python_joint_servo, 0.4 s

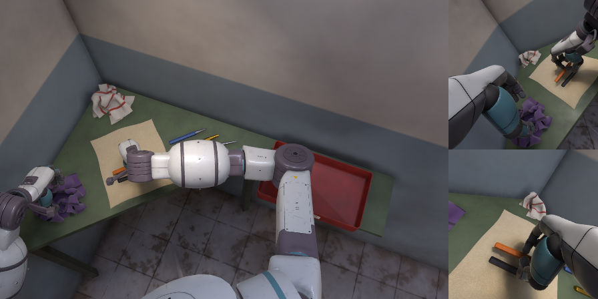R joints 86 32 -76 109 31 -80 76, 725 12 39, 1 9 -100, 100 -1 1, 0, tips 24 44 133, 27 72 135, 9 55 79. L joints 56 41 -15 125 48 -96 19, 653 241 184, 0 0 -100, -94 34 0, 60, tips 21 -18 153, 30 -98 155, 6 -99 154. Torso joints 454. Base. Camera 111 -87 1286, 40 -16 -90, -38 -92 0
right.servo_j([1.500, 0.562, -1.326, 1.894, 0.533, -1.395, 1.328])
right.gripper.move(0.000)
right.move_thumb(0.024, 0.044, 0.133)
right.move_index(0.027, 0.072, 0.135)
right.move_middle(0.009, 0.055, 0.079)
left.servo_j([0.970, 0.721, -0.265, 2.175, 0.842, -1.667, 0.325])
left.gripper.move(0.060)
left.move_thumb(0.021, -0.018, 0.153)
left.move_index(0.030, -0.098, 0.155)
left.move_middle(0.006, -0.099, 0.154)
torso.move(0.454)
base.move(0.000, 0.000, 0.000)

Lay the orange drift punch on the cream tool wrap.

right.servo_j([1.495, 0.557, -1.327, 1.901, 0.528, -1.402, 1.333])
right.move_thumb(0.024, 0.047, 0.132)
right.move_index(0.028, 0.068, 0.133)
left.servo_j([0.969, 0.721, -0.264, 2.176, 0.842, -1.666, 0.325])
left.move_thumb(0.021, -0.019, 0.153)
